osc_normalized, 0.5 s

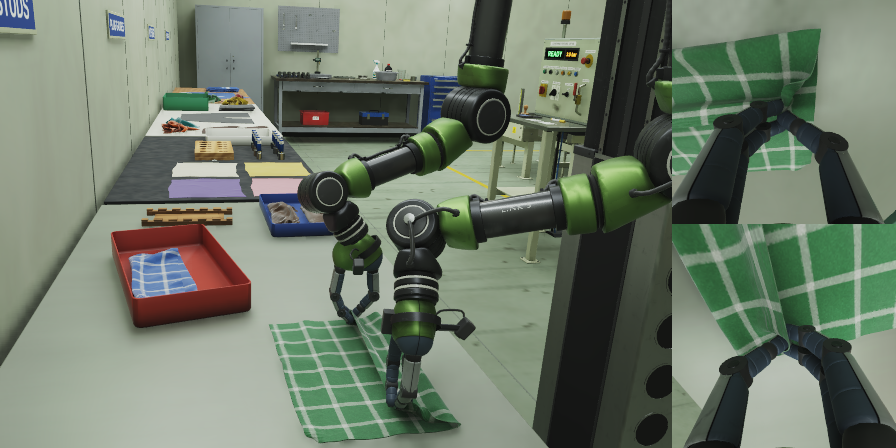R 349 -125 848, 4 4 -100, 99 -15 4, 0, tips 0 -2 145, 12 6 147, -12 5 147. L 353 161 851, 7 -3 -100, 19 98 -2, 0, tips 0 1 144, 12 -8 147, -12 -3 146. Base. Camera 618 836 1316, -22 -93 -29, -97 22 4

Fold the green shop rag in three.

[0.030, 0.002, 0.006, 0.000, 0.000, 0.000, 0.56, 0.000, -0.153, 0.026, 0.000, 0.128, 0.018, 0.000, 0.117, 0.015, -0.006, 0.046, -0.011, 0.025, 0.020, -0.001, 0.56, 0.000, 0.153, 0.030, 0.000, -0.118, 0.018, 0.000, -0.114, 0.016, 0.000, 0.000, 0.000]
